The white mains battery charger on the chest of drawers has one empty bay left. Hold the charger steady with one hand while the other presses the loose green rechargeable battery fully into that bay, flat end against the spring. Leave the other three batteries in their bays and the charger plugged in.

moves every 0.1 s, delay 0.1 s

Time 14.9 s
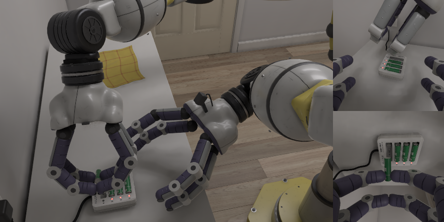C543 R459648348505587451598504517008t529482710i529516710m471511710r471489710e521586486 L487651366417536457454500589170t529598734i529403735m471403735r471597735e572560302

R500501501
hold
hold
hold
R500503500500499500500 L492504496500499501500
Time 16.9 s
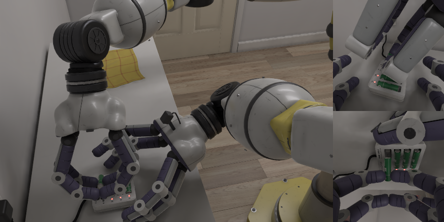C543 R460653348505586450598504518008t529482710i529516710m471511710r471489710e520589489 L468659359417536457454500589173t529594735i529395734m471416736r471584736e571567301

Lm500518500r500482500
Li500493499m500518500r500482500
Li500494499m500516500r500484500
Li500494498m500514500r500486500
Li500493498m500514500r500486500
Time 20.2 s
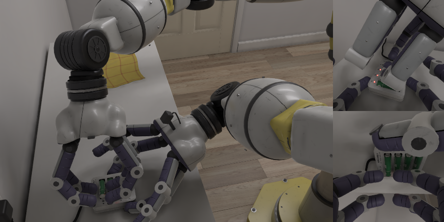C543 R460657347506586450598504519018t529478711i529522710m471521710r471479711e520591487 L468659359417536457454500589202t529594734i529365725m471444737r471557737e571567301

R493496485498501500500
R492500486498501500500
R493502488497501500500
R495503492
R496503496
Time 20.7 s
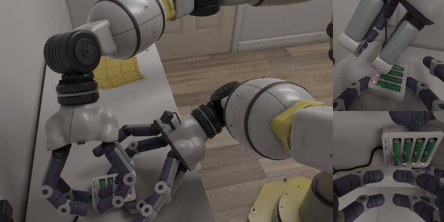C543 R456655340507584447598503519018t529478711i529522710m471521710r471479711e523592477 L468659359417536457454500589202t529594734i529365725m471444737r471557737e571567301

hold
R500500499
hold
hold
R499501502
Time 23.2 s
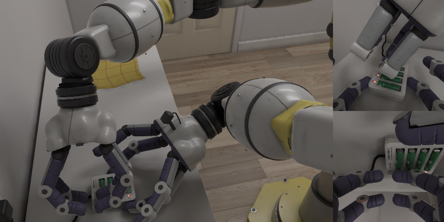C543 R455659343506584447598504518017t529478711i529520709m471521710r471479711e523595480 L468659360417536457454500589202t529594734i529365725m471445737r471558738e571567301

R500498498t500487501i500521504m500514500r500486500e499497504 Li500499500m500503500r500496500
R501489499i500524504e499493506 Lt500501500i500501500m500499500r500501500
R501475504t500494500e497487510 Lt500504500m500497500r500503500e500497502
R500463510t500498499i500500499e496482512 L501500500t500506500m500495500r500505500
R498457517i500493498e496478517 L508498502t500512500i500508505m500475498r500528498
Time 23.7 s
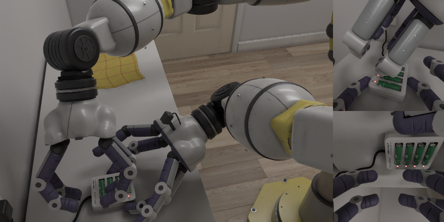C543 R455652343506584446598505518052t529465711i529543713m471535711r471465711e522592481 L468659359417536457454500589202t529597735i529365725m471443738r471561738e571567301

R499458522e496479523 L517496504t500522499i500513507m500455497r500548496
R499463524e496482524 L527491507t500512501i500514508m500452498r500544498
R498470524e497486520 L535486509t500506500i500510505m500468498r500530497
R498479519 L541482509t500503500i500506503m500483498r500512499
R499486514 L543480509
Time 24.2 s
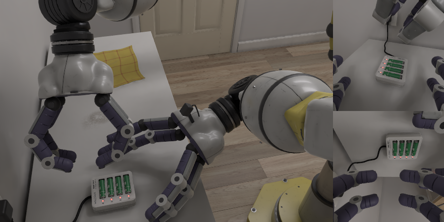C543 R454633355505584446598505517046t529465710i529536711m471535711r471465711e520581493 L481654362417536458455499589202t529616735i529380734m471387735r471615735e572563300

R500493507 L538479508t500499500i500502501
L533482507t500498500e502485507
L524486505i500501500e502478513
L516490504e503472517
L509493502e502481514
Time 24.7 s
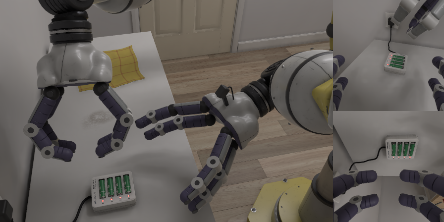C543 R454631357506584446598504518046t529465710i529536711m471535711r471465711e519580496 L499645366416536458455499589202t529617734i529383735m471383734r471617735e575554300

Le500493507
hold
hold
hold
hold
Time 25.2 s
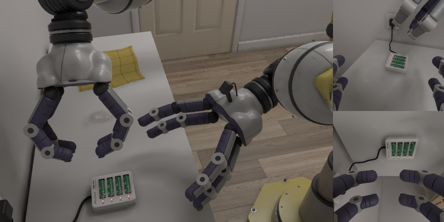C543 R454631358506584446598504518046t529465710i529536711m471535711r471465711e519580495 L500644366417536457454500589202t529617734i529383734m471383734r471617735e575549304

hold
hold
hold
hold
hold
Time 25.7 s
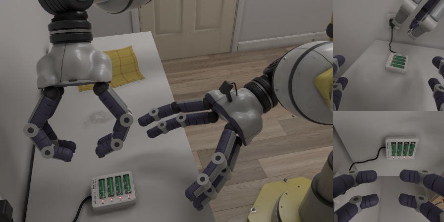C543 R454631358506584446598504518046t529465710i529536711m471535711r471465711e519580496 L500644366417536457454500589202t529617734i529383734m471383734r471617735e575549304

hold
hold
hold
hold
hold
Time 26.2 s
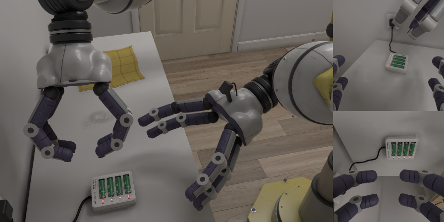C543 R454631358506584446598504518046t529465710i529536711m471535711r471465711e519580496 L500644366417536457454500589202t529617734i529383734m471383734r471617735e575549304

done
